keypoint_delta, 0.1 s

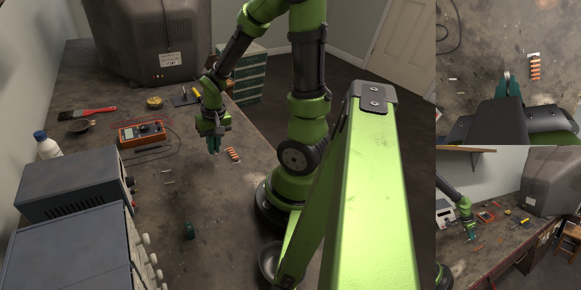R -14 498 565, -1 100 0, 93 1 38, 9. Camera 555, 0 65 76, 100 0 0

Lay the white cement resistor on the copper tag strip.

R542501517510500503494500497
